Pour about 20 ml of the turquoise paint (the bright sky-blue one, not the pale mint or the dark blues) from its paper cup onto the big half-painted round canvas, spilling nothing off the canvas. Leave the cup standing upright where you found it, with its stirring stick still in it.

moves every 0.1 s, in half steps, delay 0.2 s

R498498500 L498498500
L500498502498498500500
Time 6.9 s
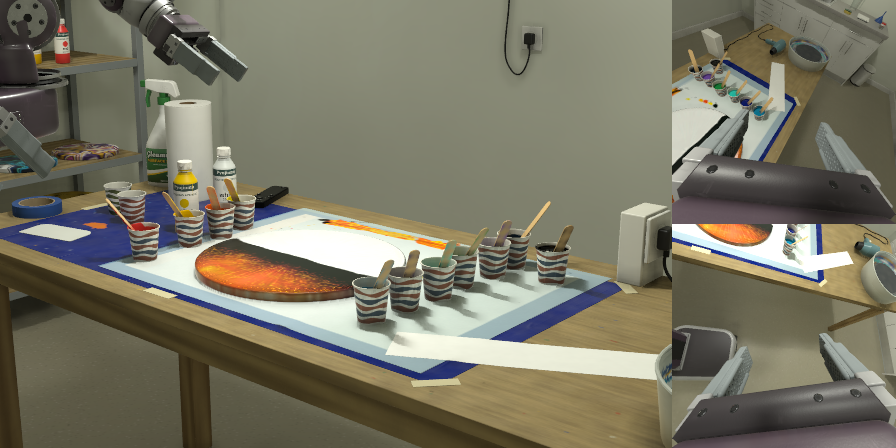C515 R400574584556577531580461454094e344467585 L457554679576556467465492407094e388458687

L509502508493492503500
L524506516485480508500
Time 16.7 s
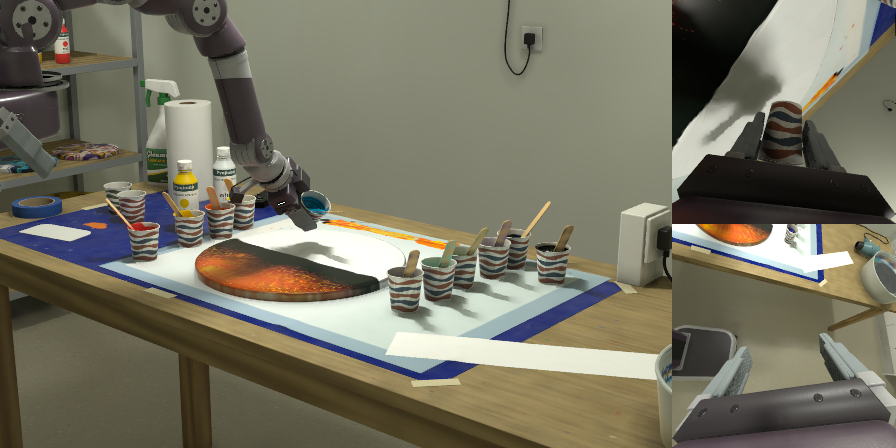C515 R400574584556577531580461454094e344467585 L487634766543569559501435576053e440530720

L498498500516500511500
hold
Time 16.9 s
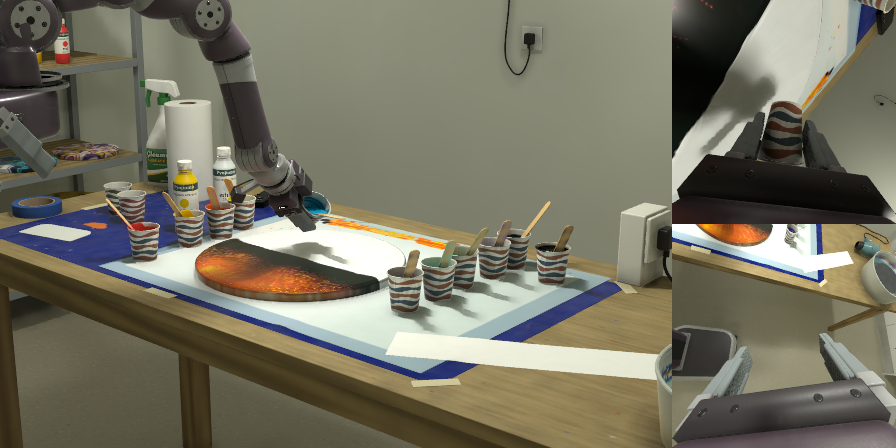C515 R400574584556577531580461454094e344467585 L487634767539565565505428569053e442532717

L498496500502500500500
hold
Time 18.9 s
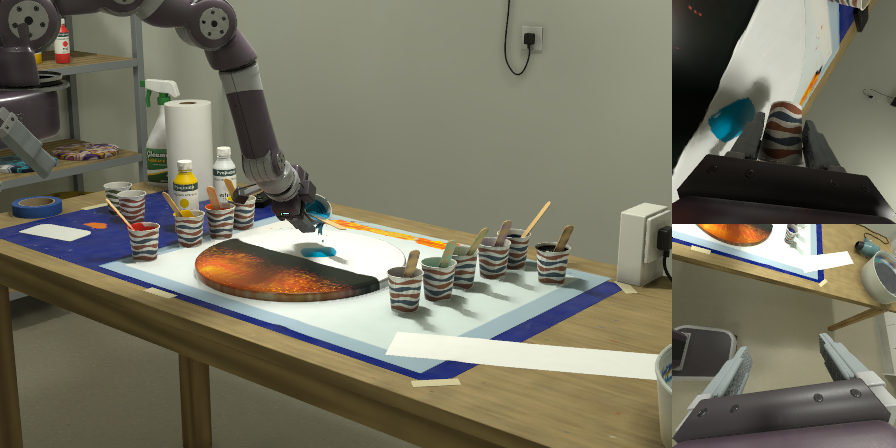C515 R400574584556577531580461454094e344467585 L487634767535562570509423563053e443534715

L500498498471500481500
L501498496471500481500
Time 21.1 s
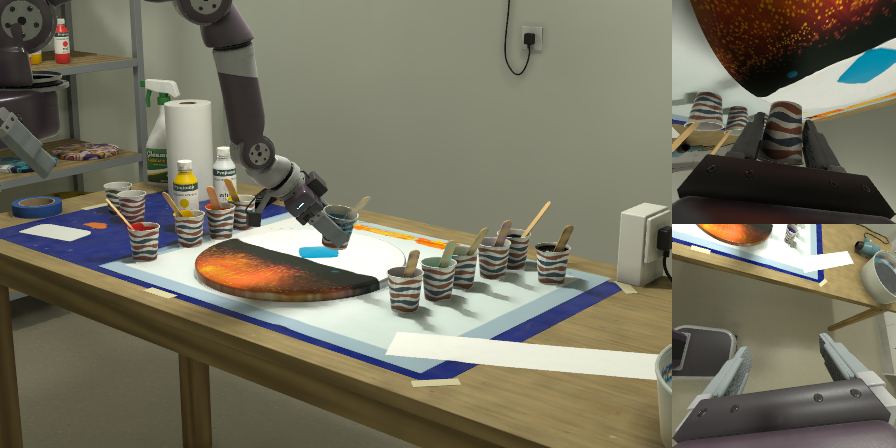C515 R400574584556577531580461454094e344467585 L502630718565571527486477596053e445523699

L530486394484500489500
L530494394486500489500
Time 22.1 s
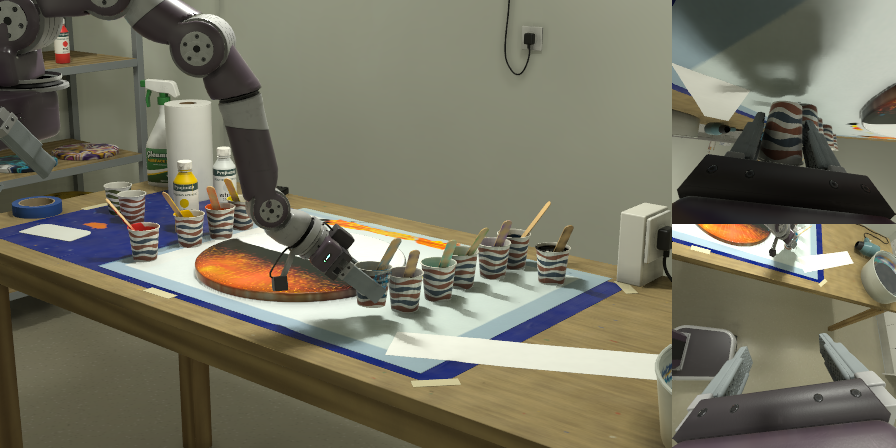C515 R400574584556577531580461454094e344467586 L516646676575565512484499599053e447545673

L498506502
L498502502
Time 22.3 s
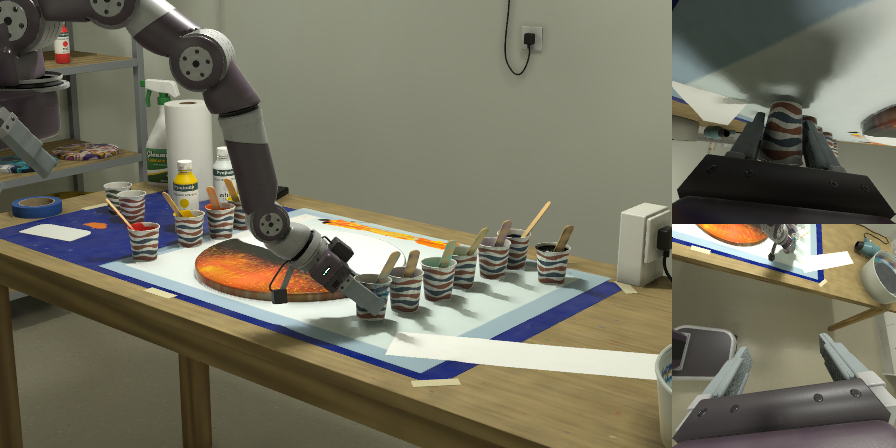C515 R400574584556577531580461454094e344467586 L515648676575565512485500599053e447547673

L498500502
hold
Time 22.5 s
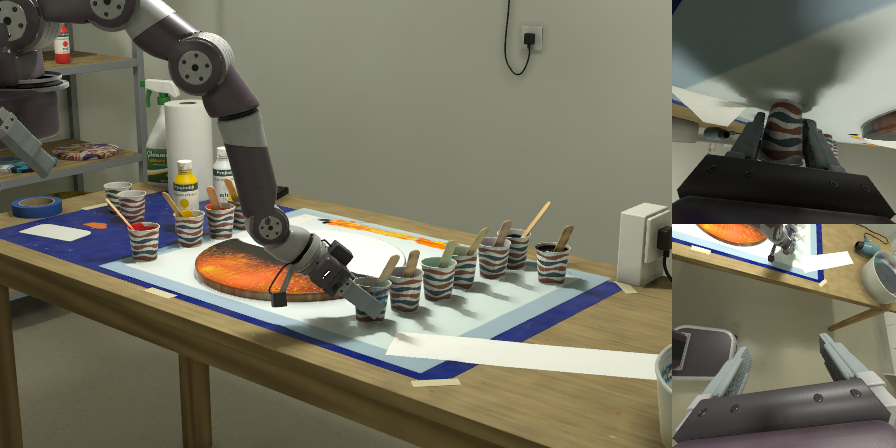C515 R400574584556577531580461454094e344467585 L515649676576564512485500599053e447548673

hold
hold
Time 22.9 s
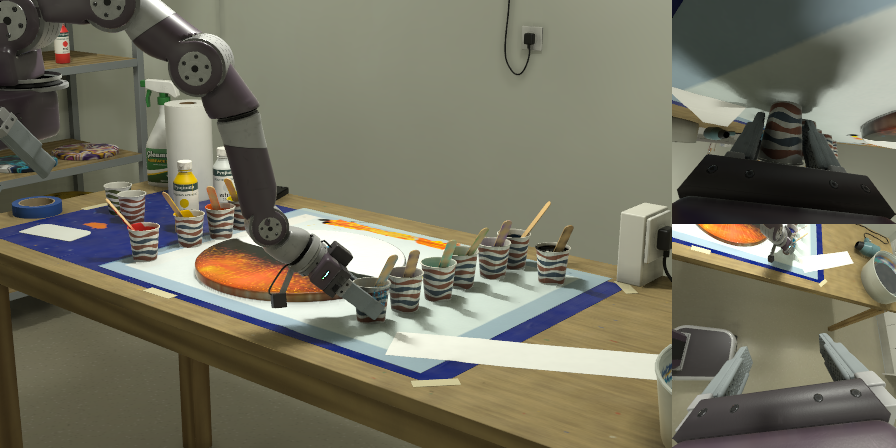C515 R400574584556577531580461454094e344467585 L515650677576564512485499599053e447548673

hold
hold
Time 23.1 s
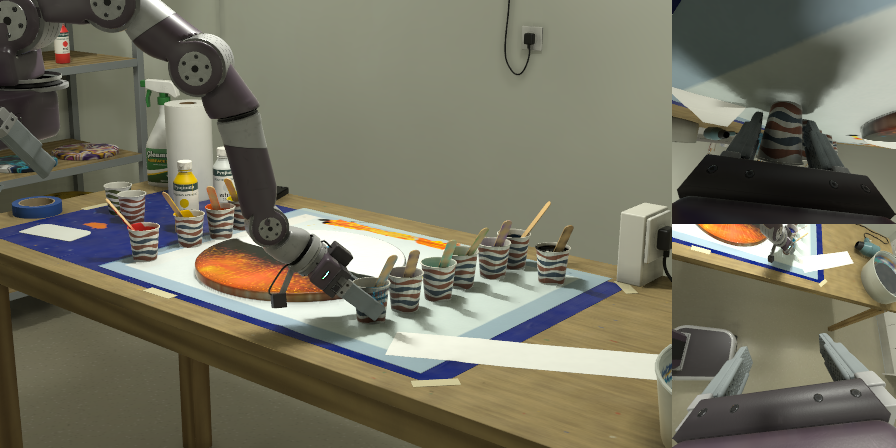C515 R400574584556577531580461454094e344467585 L515650676576564512485500599074e447548673

hold
hold
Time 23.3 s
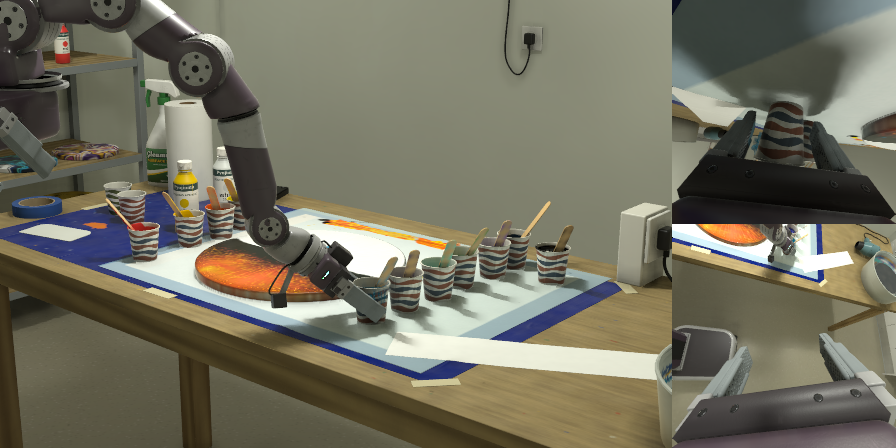C515 R400574584556577531580461454094e344467585 L515650677576564512485500599076e447548673

hold
L480482499500500500514
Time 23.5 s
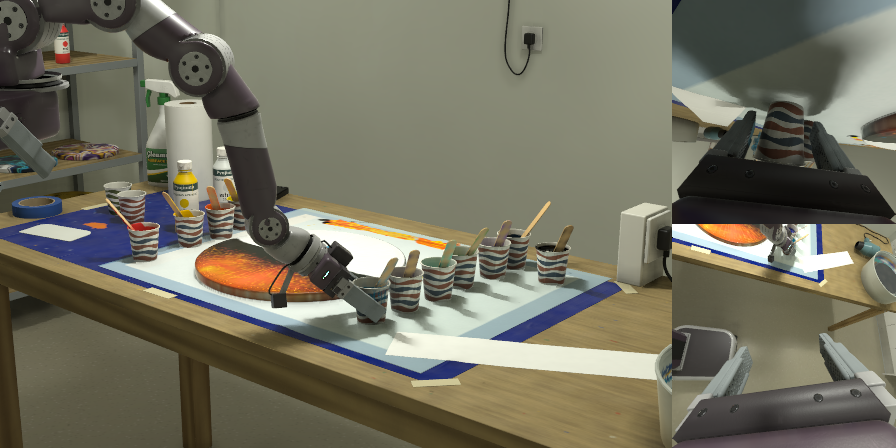C515 R400574584556577531580461454094e344467585 L515650677576564512485500599076e447548673

L462464496
L453442492500500510500
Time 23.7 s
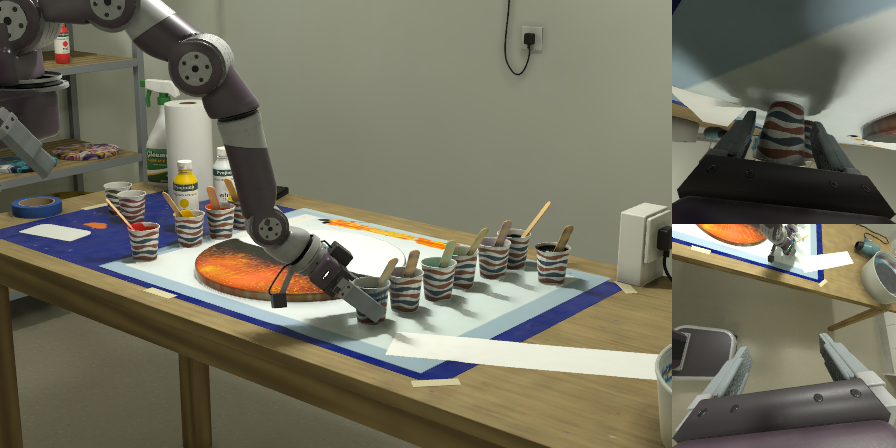C515 R400574584556577531580461454094e344467585 L515650677576564512485500599076e447548673

L451426492499500520500
L461410493495500528500
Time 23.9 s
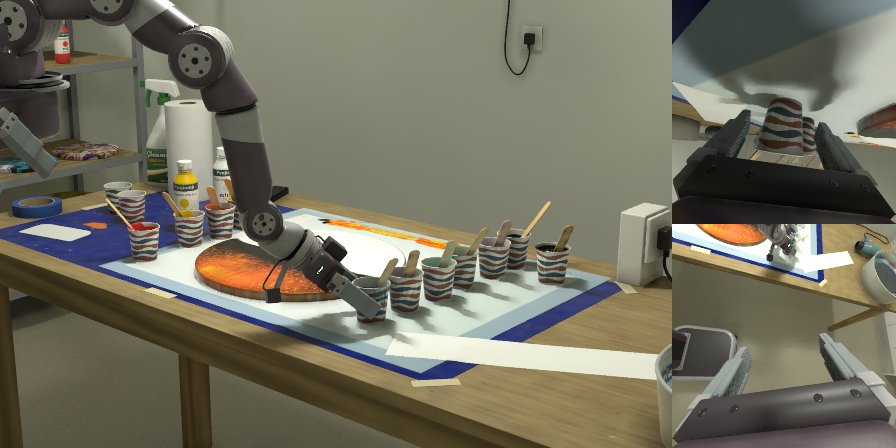C515 R400574584556577531580461454094e344467585 L512646676576565512485500599090e447543673

L472406495495500530500
L484412497495498528500
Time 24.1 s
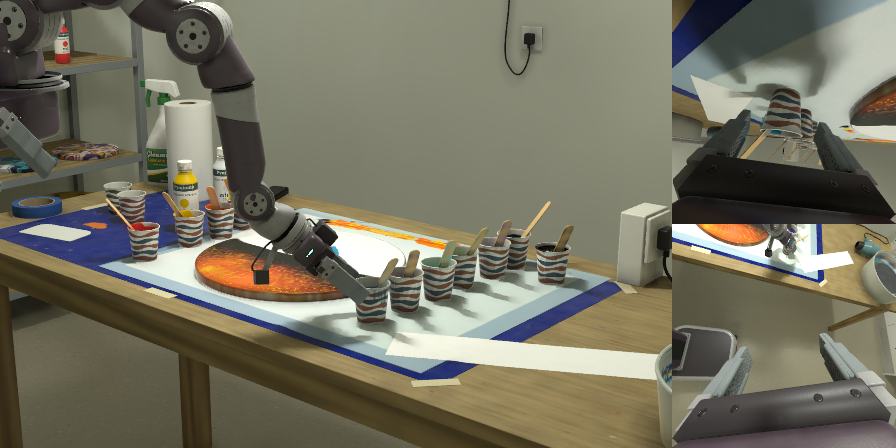C515 R400574584556577531580461454094e344467585 L507639675571569511485500599090e447533672

L488426498498500524500
L490446500499500518500
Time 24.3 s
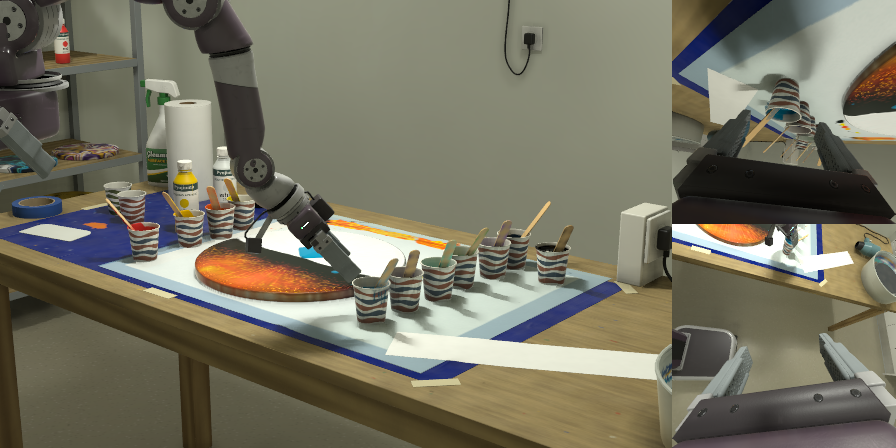C515 R400574584556577531580461454094e344467585 L504630675564576510485500599090e446520673

L494464501498500512500
L496482499
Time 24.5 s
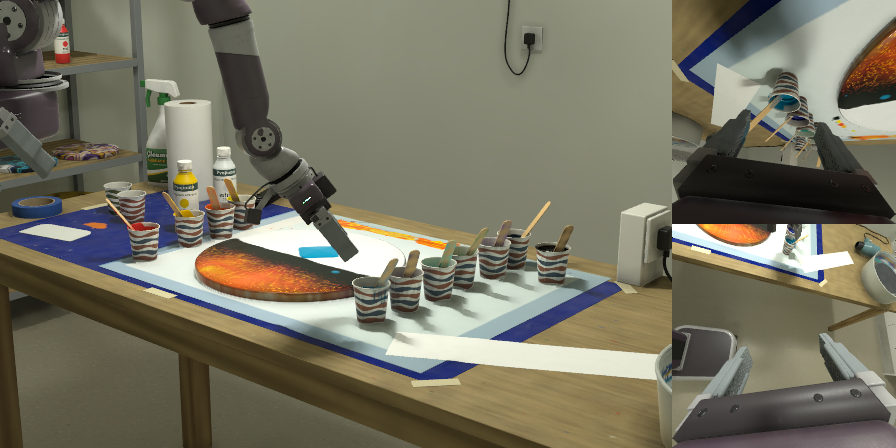C515 R400574584556577531580461454094e344467585 L502620674556583509485500599090e444507673

hold
hold
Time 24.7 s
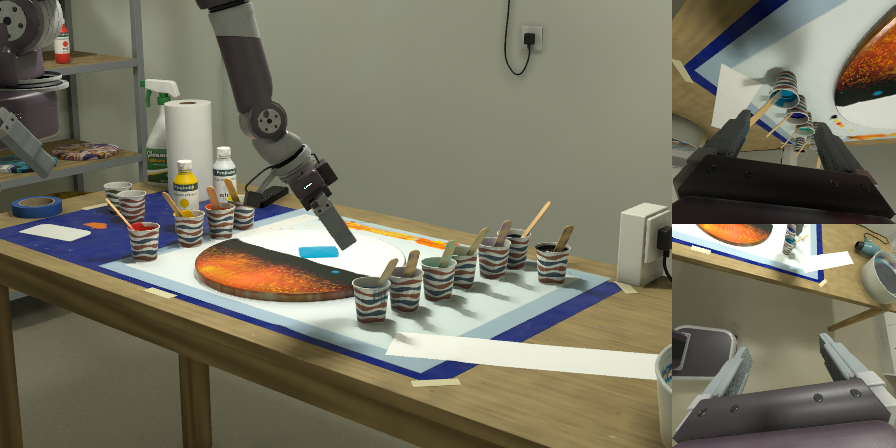C515 R400574584556577531580461454094e344467585 L502617675553584508484500599090e444505674

hold
hold
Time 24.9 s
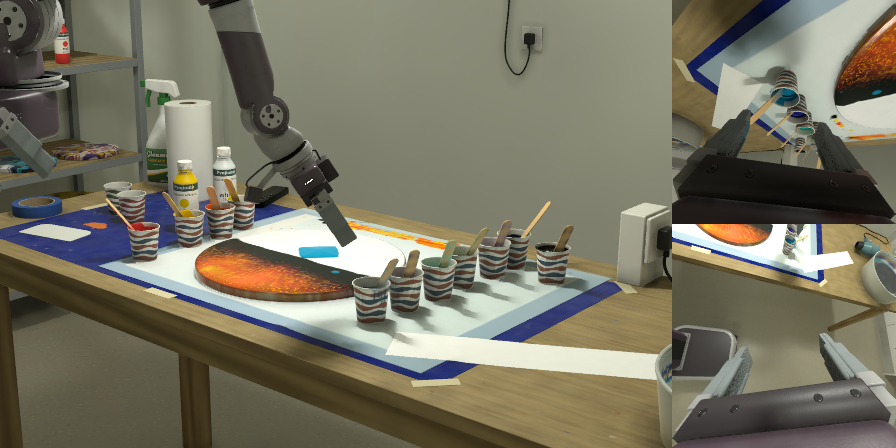C515 R400574584556577531580461454094e344467585 L502617674553585508484500599090e444505674

hold
hold
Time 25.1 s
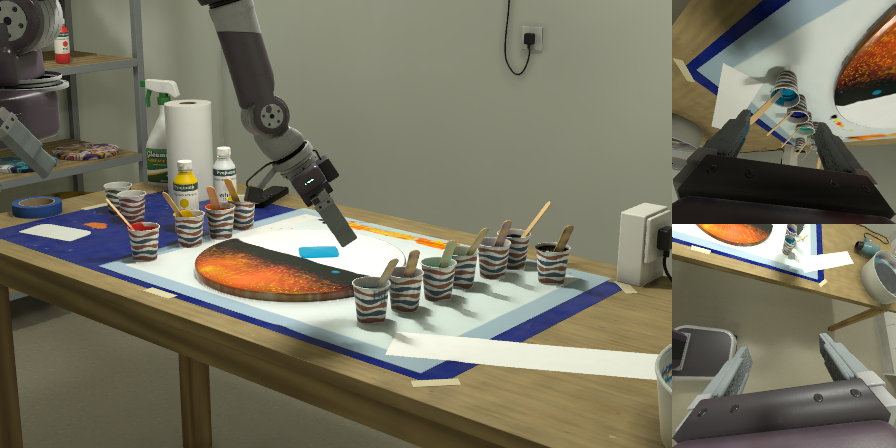C515 R400574584556577531580461454094e344467585 L502617674553585508484500599090e444505674

hold
hold
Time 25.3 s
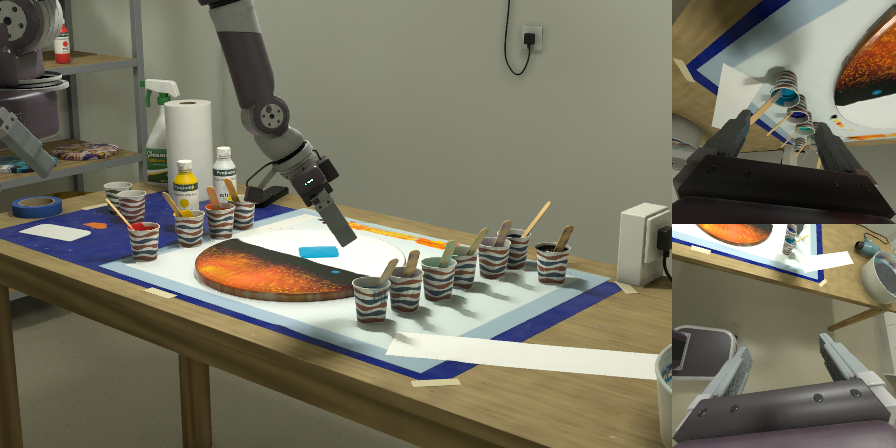C515 R400574584556577531580461454094e344467585 L502617674553585508484500599090e444505674

hold
hold
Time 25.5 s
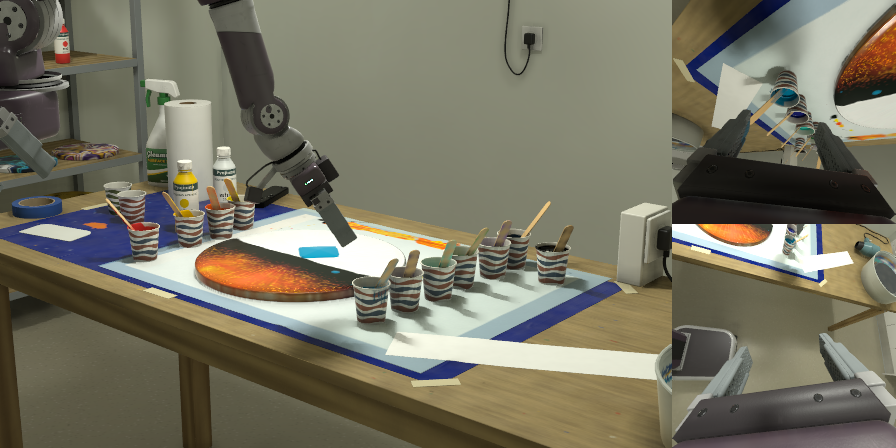C515 R400574584556577531580461454094e344467585 L502617674553585508484500599090e444505674

hold
hold
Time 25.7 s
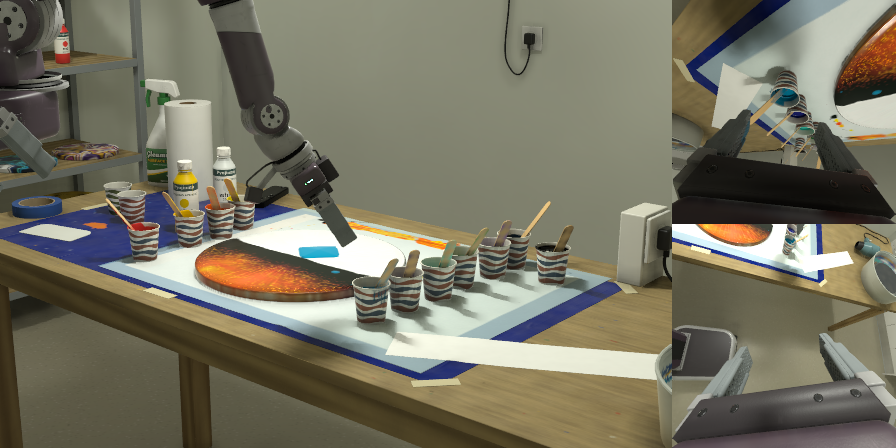C515 R400574584556577531580461454094e344467585 L502617674553585508484500599090e444505674

hold
hold
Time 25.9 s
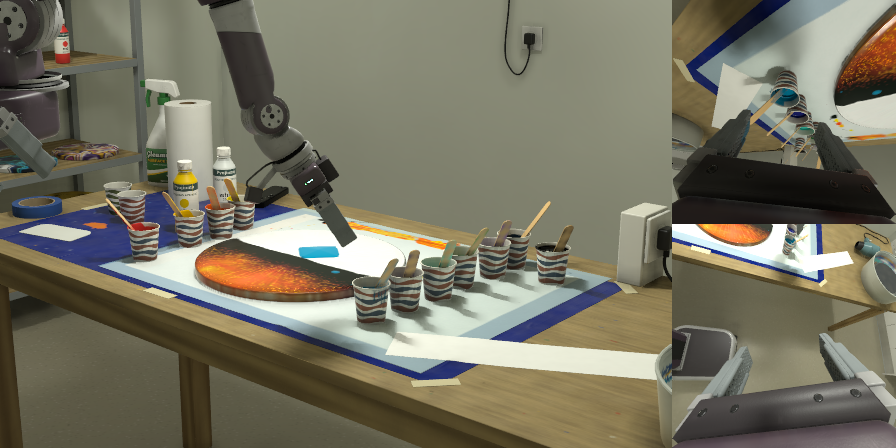C515 R400574584556577531580461454094e344467585 L502617674553585508484500599090e444505674

hold
hold
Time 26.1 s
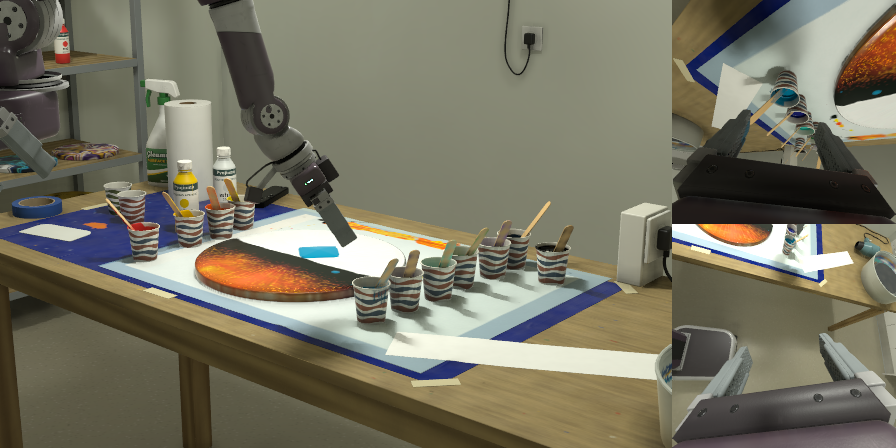C515 R400574584556577531580461454094e344467585 L502617674553585508484500599090e444505674

hold
hold
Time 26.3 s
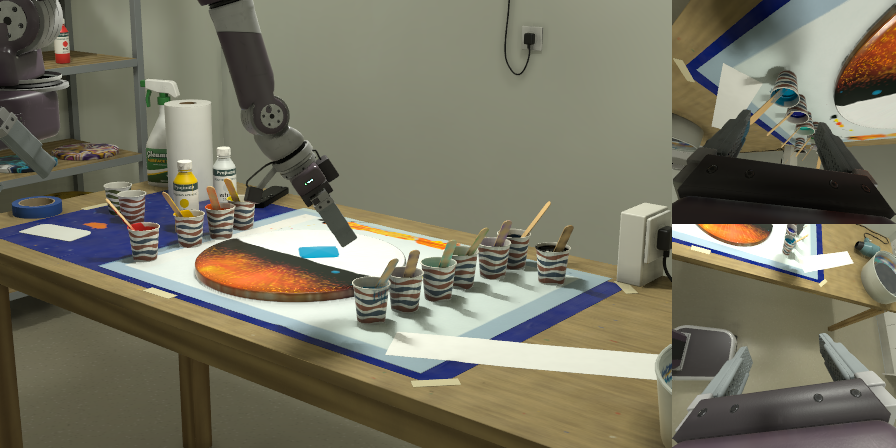C515 R400574584556577531580461454094e344467585 L502617674553585508484500599090e444505674

hold
hold
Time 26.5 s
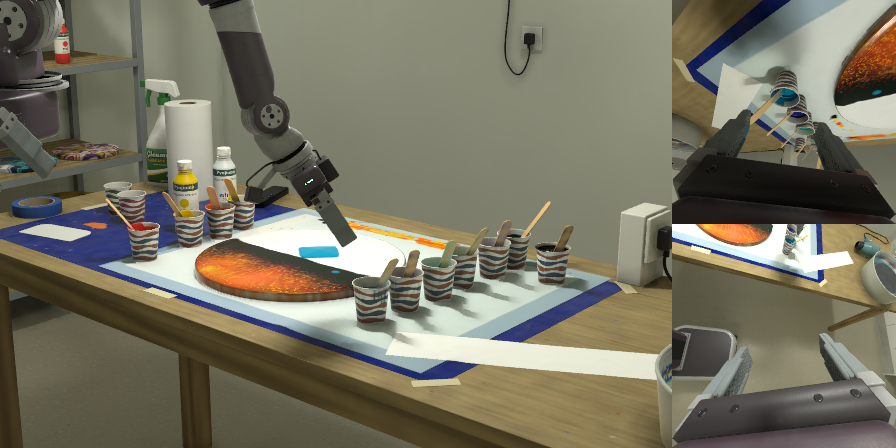C515 R400574584556577531580461454094e344467585 L502617674553585508484500599090e444505674

hold
hold
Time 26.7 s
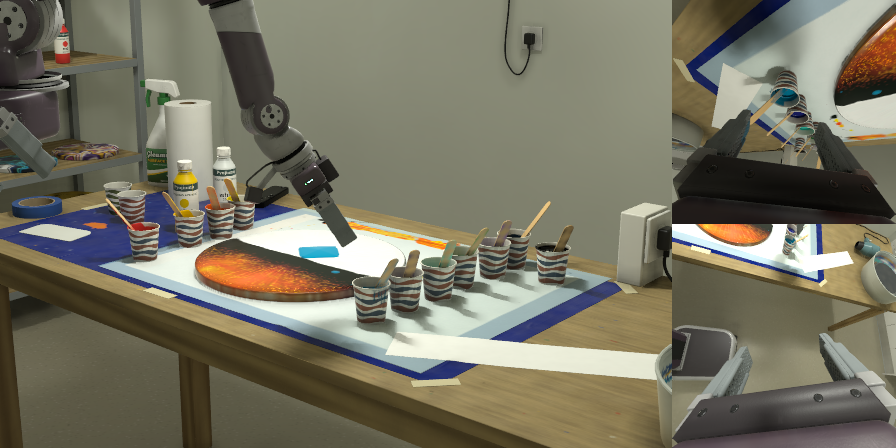C515 R400574584556577531580461454094e344467585 L502617674553585508484500599090e444505674

hold
hold
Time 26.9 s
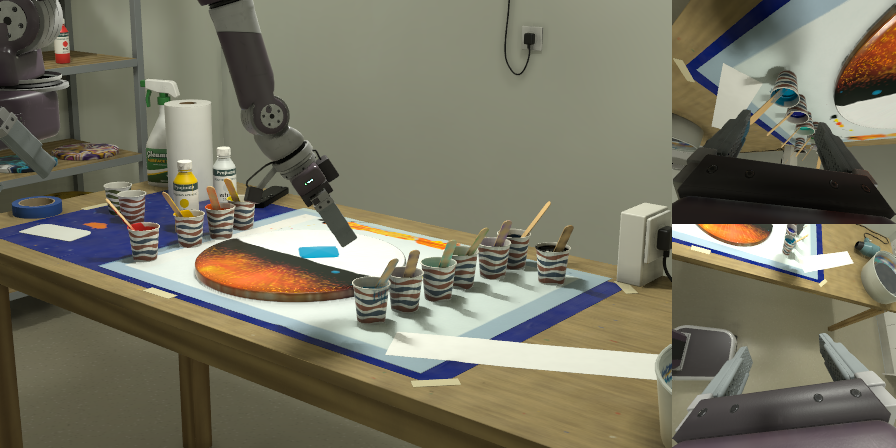C515 R400574584556577531580461454094e344467585 L502617674553585508484500599090e444505674

hold
hold
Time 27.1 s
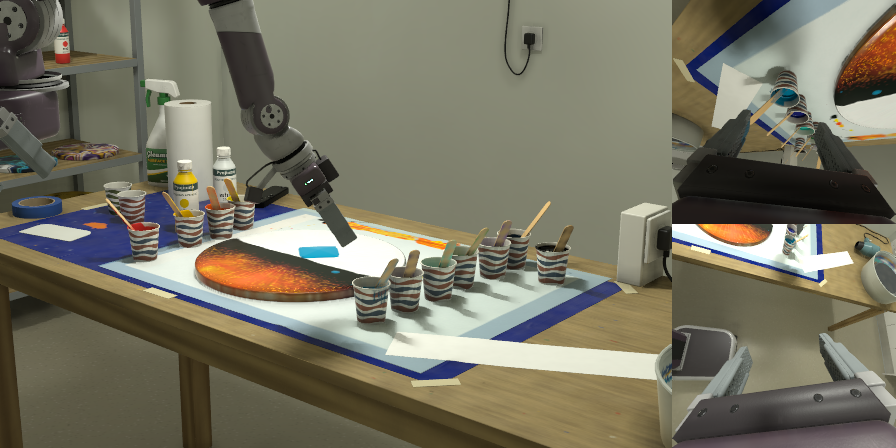C515 R400574584556577531580461454094e344467585 L502617674553585508484500599090e444505674

done
